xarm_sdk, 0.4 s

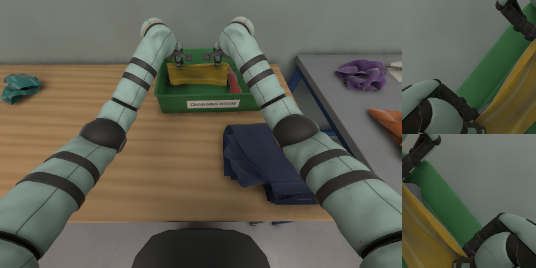R 753 -63 128, 21 3 -98, 97 15 21, 0, tips 14 30 106, 15 44 106, 3 42 106. L 751 83 126, 21 -2 -98, -97 12 -21, 0, tips 14 -29 106, 20 -41 105, 2 -43 106. Base. Head 0 43. Camera 191 0 471, 56 0 -83, 0 -100 0
right.set_servo_cartesian([753.4, -62.6, 127.7, 168.0, 0.4, 98.8])
right.set_gripper_position(5)
right.move_thumb(13.8, 29.8, 105.6)
right.move_index(15.0, 43.6, 105.5)
right.move_middle(3.3, 42.1, 106.5)
left.set_servo_cartesian([750.6, 83.4, 126.4, -168.0, 0.1, -97.0])
left.set_gripper_position(0)
left.move_thumb(13.7, -29.4, 106.2)
left.move_index(20.1, -41.4, 105.3)
left.move_middle(1.5, -42.6, 106.3)
base.move(0.0, 0.0, 0.0)
head.move(0.0, 43.1)

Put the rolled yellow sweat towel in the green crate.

right.set_servo_cartesian([763.2, -63.1, 102.7, 170.7, 0.4, 98.8])
right.set_gripper_position(0)
right.move_thumb(14.3, 49.5, 98.5)
right.move_index(16.3, 32.1, 101.3)
right.move_middle(4.1, 34.5, 102.6)
left.set_servo_cartesian([760.3, 83.8, 101.2, -170.9, 0.0, -97.0])
left.move_thumb(14.6, -52.2, 97.4)
left.move_index(16.2, -29.3, 99.8)
left.move_middle(3.6, -34.5, 102.0)
base.move(0.1, -0.2, 0.0)
